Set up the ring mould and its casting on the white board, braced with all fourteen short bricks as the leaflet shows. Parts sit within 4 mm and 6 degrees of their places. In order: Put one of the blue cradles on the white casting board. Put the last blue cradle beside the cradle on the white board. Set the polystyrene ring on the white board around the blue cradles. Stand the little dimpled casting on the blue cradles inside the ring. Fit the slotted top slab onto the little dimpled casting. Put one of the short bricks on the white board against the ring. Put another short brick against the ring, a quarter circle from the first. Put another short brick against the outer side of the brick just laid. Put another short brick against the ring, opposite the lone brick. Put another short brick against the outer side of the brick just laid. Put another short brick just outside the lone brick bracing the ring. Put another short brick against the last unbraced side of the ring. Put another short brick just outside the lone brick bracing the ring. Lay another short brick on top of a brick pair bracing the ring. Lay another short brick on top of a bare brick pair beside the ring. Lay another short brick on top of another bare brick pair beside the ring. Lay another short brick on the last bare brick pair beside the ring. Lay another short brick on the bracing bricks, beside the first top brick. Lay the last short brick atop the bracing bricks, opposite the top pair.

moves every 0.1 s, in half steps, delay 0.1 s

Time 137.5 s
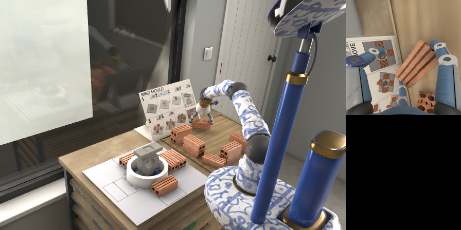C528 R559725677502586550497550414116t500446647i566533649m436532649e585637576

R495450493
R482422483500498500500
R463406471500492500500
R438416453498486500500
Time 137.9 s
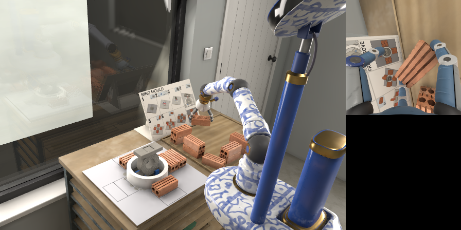C528 R557717675502586551497551414116t500446647i566533649m436532649e585631574

R420438439498482500500
R408466429498480500500
R403484426498480500500
R401496424498480500500
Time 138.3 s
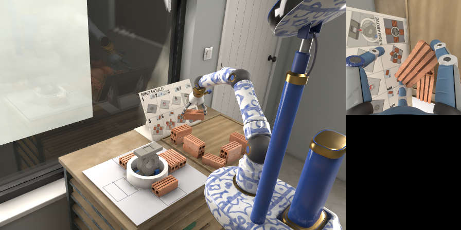C528 R542704663496586550508551414116t500446647i566533649m436532649e581617567

R403500424498480500500
R403500424498480500500
R403500424498478500500
R403500424498478500500
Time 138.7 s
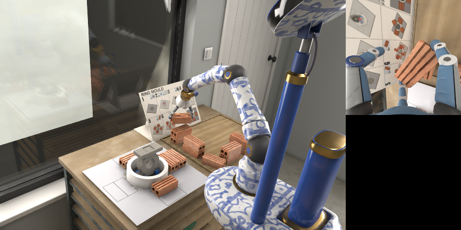C528 R521704648488586549520551416116t500446647i566533649m436532649e573612560

R405500423498480500500
R403500424498480500500
R403500424500480500500
R405500423500480500500
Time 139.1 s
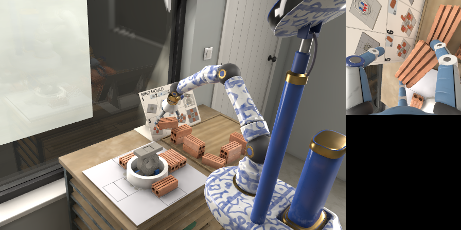C528 R503704634482586547531550419116t500446647i566533649m436532649e565610555

R405498423498478500500
R405500425498478500500
R405500425498480500500
R405502423500480502500
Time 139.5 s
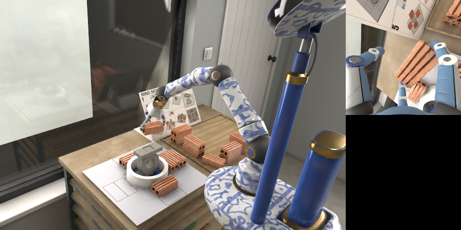C528 R480705615474587543544550426116t500446647i566533649m436532649e557611551

R405504423500480502500
R408514427500480500500
R410530428498480500500
R424550438498484500500
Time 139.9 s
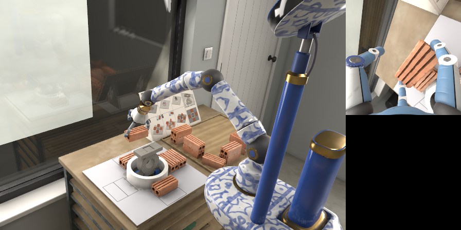C528 R460707599468587539554550433116t500446647i566533649m436532649e547615547

R444572454500490502500
R468576472
R487562486500498500500
R499536496
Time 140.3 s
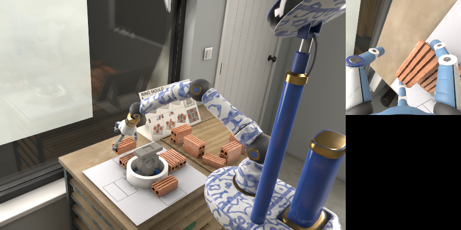C528 R447721589465587536560550437116t500446647i566533649m436532649e536626544

R502516500
R502502500
hold
hold
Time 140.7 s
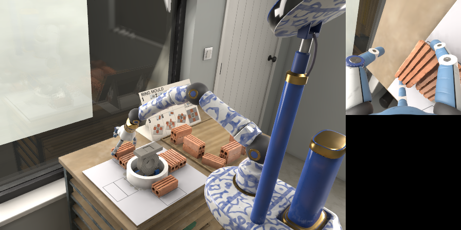C528 R447726589465587536560550438116t500446647i566533649m436532649e534629544

hold
R505506497500502500500
R511514494
R511514492
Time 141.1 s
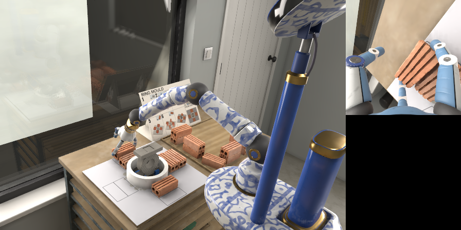C528 R447727588465586536559550437116t500446647i566533649m436532649e534629544

R509508494
R505506497
R504506497
hold
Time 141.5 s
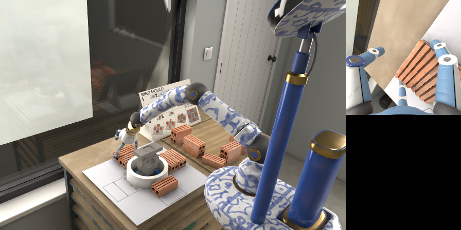C528 R449730587465586537559550437116t500446647i566533649m436532649e534629543

hold
hold
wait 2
Ri508505497m493504498
Ri513508495m488507496
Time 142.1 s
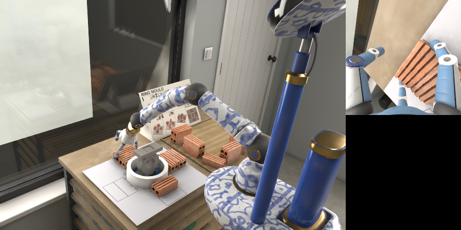C528 R449730587465586537559550437117t500446647i566533649m436532649e534629543

Ri516509492m485509494
R502502500i513509493m487509494
Ri507507495m490508494
R500502500i502505498m496505497
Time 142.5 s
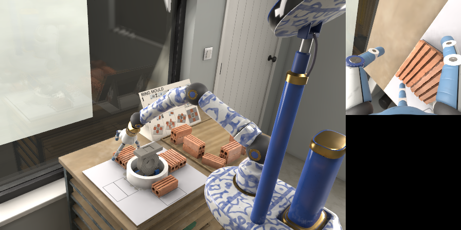C528 R449730587465586536559550437142t500446647i582543642m420542643e534629543

Ri499502500m499503498
Ri498501500
Rm501501500
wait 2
R502478500
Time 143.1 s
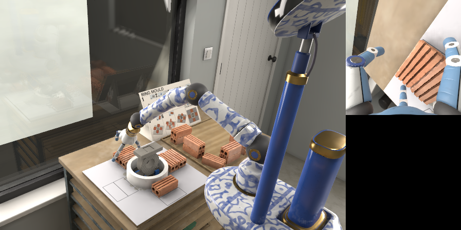C528 R449730587465586536559550437142t500446647i581547641m419547641e534629543

R511456502500502500500
R536438509500506500500
R565434518500512498500
R593444524497522496500
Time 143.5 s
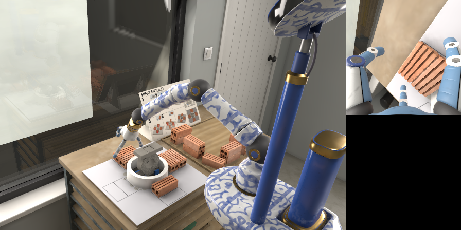C528 R452723588466586537558551436142t500446647i581547641m419547641e537623543

R612464530495532497500
R623480532495536497500
R625490532495536497500
R627494532495536495500
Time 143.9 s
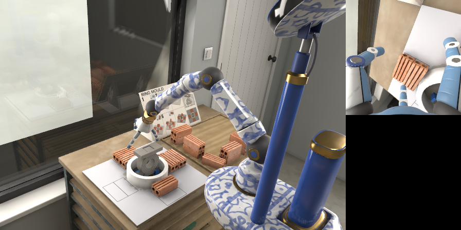C528 R474714594474587541545549425142t500446647i581547641m419547641e547608540

R627494534495538495500
R627494532495538497500
R627494532495538497500
R627496532495538497500
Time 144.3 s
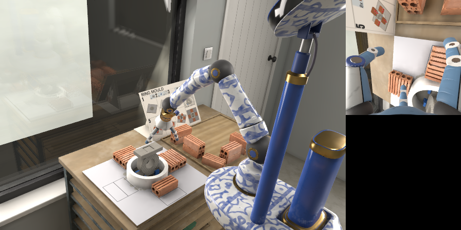C528 R500713601487589544524546414142t500446647i581547641m419547641e556600539

R625496534495536497500
R625494532496536499500
R627492532496536499500
R626494530496536499500
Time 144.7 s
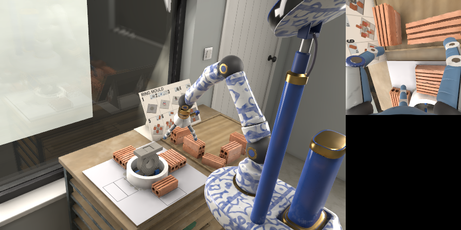C528 R527712608499590543501543410142t500446647i581547641m419547641e565596539

R624494530496536499500
R625494532496536499500
R625494532496536499500
R624494530496536501500
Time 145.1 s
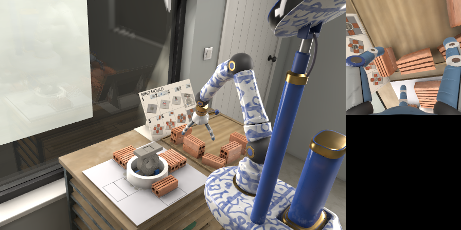C528 R554710614509592539477540411142t500446647i581547641m419547641e574593541

R624494530496536501500
R626494530496536501500
R624494530496538501500
R624494528496538501500
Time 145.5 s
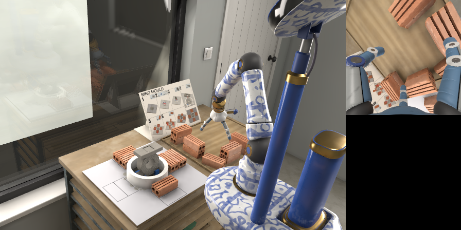C528 R581709621518593533454537419142t500446647i581547641m419547641e585594545

R624496528496534501500
R622500527498528500500
R611506525500522500500
R579516519500514500500
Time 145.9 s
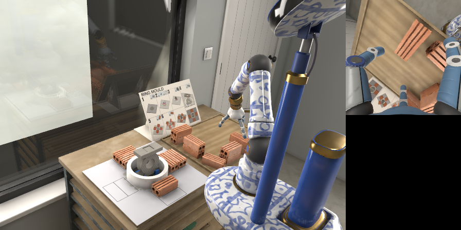C528 R607709627524594525435534432142t500446647i581547641m419547641e595596550

R549522513
R522516506
hold
R500500500
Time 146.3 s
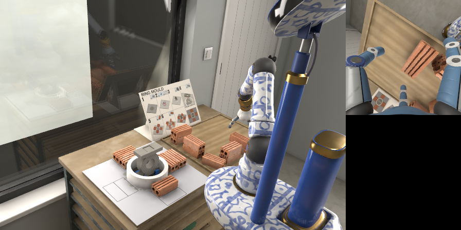C528 R619712630525594523431534436142t500446647i581547641m419547641e601600554

hold
hold
hold
R496524499
R496548499500498500500
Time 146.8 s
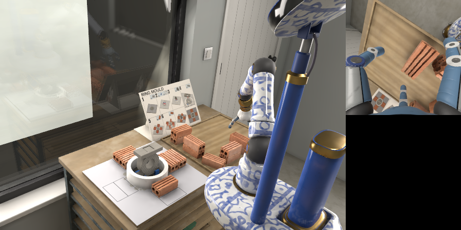C528 R619713630525594523431534436142t500446647i581547641m419547641e600600554

R496552499
R498540498
R500524498
hold
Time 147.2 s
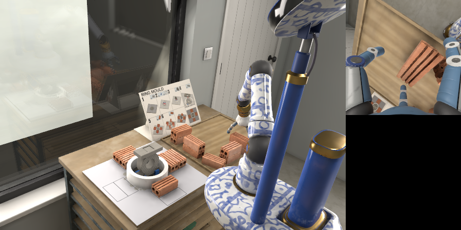C528 R618721630525594523432534435142t500446647i581547641m419547641e599605558

hold
hold
Ri489494506m509495505
Ri486492507m512493506
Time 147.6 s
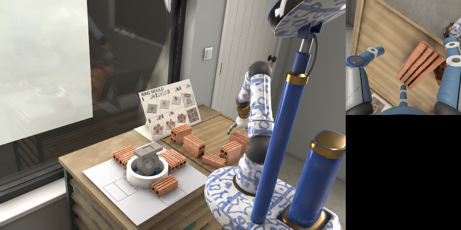C528 R618723629525594523432534435142t500446647i581547641m419547641e599605559

Ri482489508m518489508
Ri481489506m519489507
Ri481489505m519489505
Ri480490504m520490504
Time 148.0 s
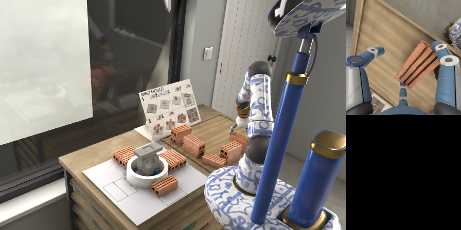C528 R618723629525594523432534435120t500446647i565536649m434536649e599605559

Ri479493504m521493504
Ri479496503m520496504
hold
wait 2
R500482500
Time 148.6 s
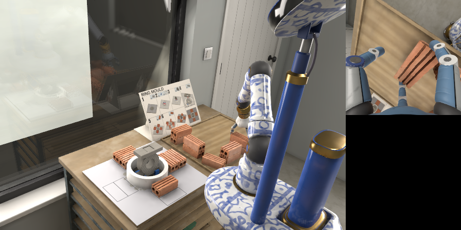C528 R618723629525594524432534435116t500446647i564532649m435533649e599605559

R500466500
R497458496
R495458495
R497472496
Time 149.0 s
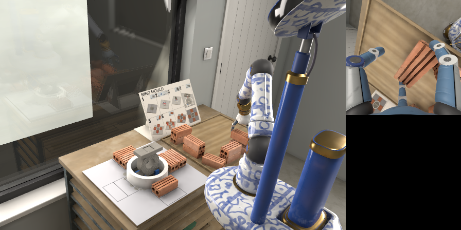C528 R618717629525594524432535435116t500446647i564532649m434533649e599602556

R500488498
hold
hold
R486470482500506500500
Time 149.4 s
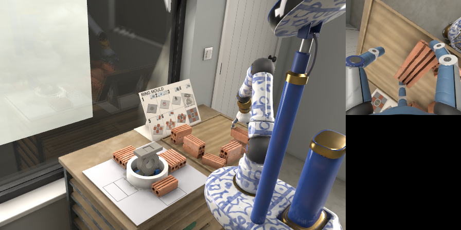C528 R618715629525594524432535435116t500446647i564532649m434533649e600601554

R472446463500514502500
R450444433500526502500
R433460411498536500500
R423480399498540500500
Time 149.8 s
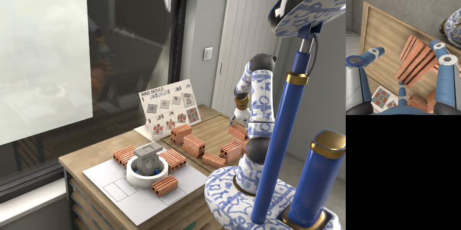C528 R611706619527594521424535445116t500446647i564532649m434533649e595594547

R421496393498542500500
R421504393498542500500
R419506394496542501500
R419508394496542501500
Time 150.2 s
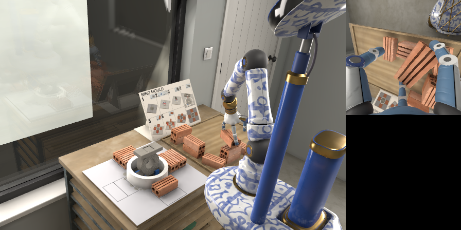C528 R594705597532594512411535470116t500446647i564532649m434533649e585588536

R419508394498542500500
R419506394498540500500
R419506394496540501500
R418506396496542503500
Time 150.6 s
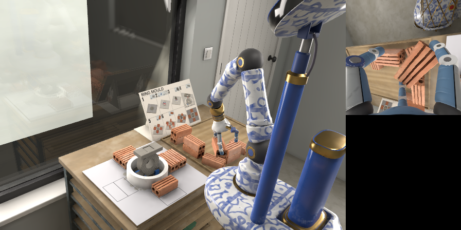C528 R578707574535594502406535497116t500446647i564532649m434533649e578585528

R418508396498542502500
R418508396498540502500
R418506396498540502500
R418506398496540501500
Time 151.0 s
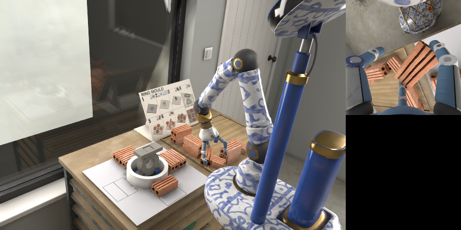C528 R561709552533594493409534524116t500446647i564532649m434533649e572584522

R416506398496540503500
R414508399498540502500
R416508398498540502500
R416514398498542502500
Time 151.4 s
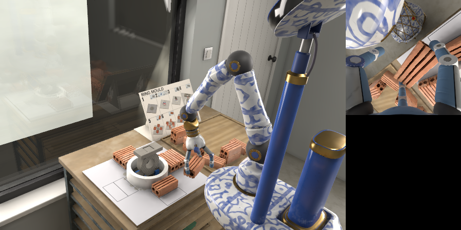C528 R543711531530594483420534549116t500446647i564532649m434533649e566585518

R418524404498540502500e449518482
R426546415498530502500e437530490
R441564430498518502500
R465564458498510502500
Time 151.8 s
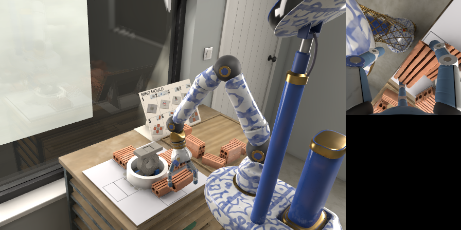C528 R527719512525594477434534566116t500446647i564532649m434533649e555590515

R484550481
R497528495
hold
hold
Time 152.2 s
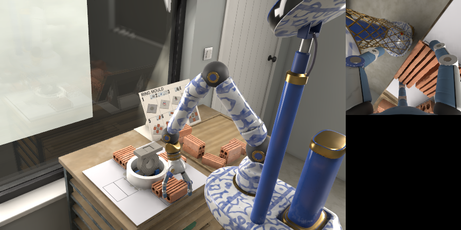C528 R524728508524594475435535568116t500446647i564532649m434533649e545596517

hold
R500498500500500502500
hold
hold
R495506505500498502500
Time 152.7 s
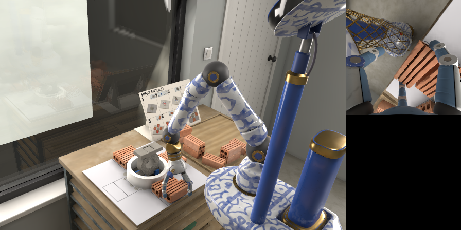C528 R524728508523594475435534568116t500446647i564532649m434533649e546596517

R490514510501498504500
R488514511
R491510508
R493508505
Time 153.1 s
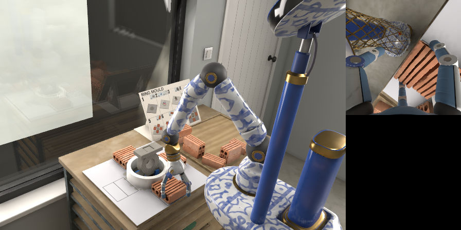C528 R522730509522594475434533567116t500446647i564532649m434533649e544598518

R497506505
R498502502
hold
R500498500
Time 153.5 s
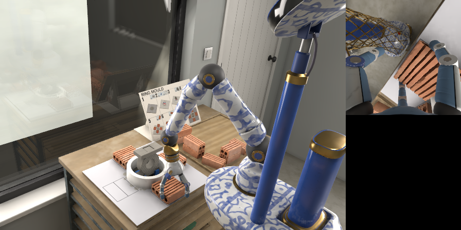C528 R521732510522594476434533568116t500446647i564532649m434533649e543600519

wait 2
Ri502501501m496502500
Ri510506497m489506496
Ri514508494m485509493
Ri518511490m483511490
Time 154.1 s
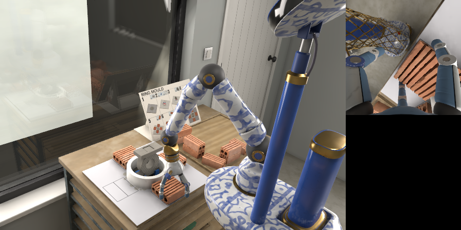C528 R521732510522595476434533568125t500446647i570535648m428536648e543600519

R500502500i512510493m489509493
Ri506507496m497505497
Ri499503499m502502500
Rm503501501
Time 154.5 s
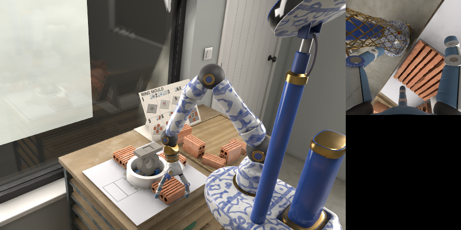C528 R521732510522595476434533568142t500446647i583546641m417546641e542600519

hold
hold
R502480502m501500500
R507460507
R526448525
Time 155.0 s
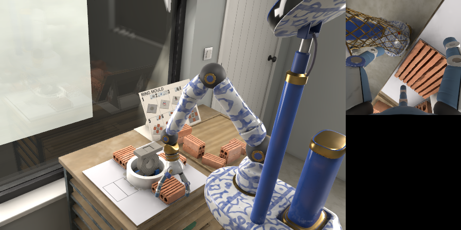C528 R521729510522595476434532568142t500446647i581546641m419547641e543599519

R546448548502500500500
R565460569502502502500
R579476580504502501500
R585484587504502501500
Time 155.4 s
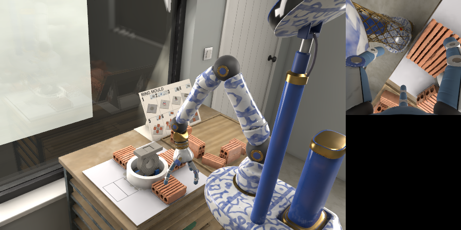C528 R532720521520595477434531569142t500446647i581546641m419547641e555591519

R587486587504502501500
R587486587504502501500
R587486587504502501500
R585486589504502501500
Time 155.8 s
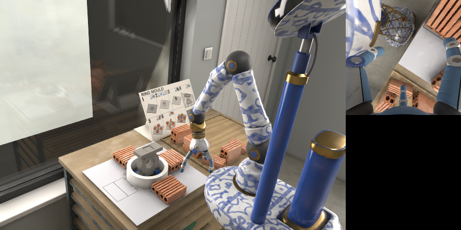C528 R550717540517596479435527571142t500446647i581546641m419547641e566587523

R587486589506502501500
R587486589506502501500
R585486587506502501500
R585486589504500501500
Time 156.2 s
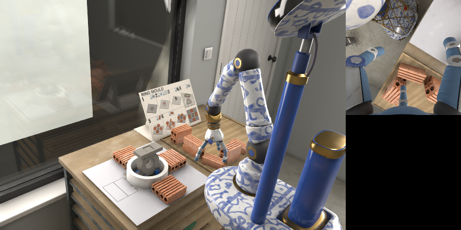C528 R568714558515597482435524573142t500446647i581546641m419547641e575586528

R587486589504500501500
R587488589506502501500
R587488589507502503500
R582492585504502501500
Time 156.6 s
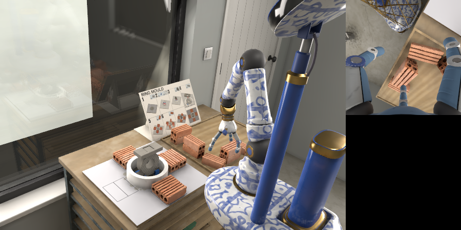C528 R586711577513598484436520574142t500446647i581546641m419547641e582587534

R575498577504502501500
R551512553
R528524529
R511520512
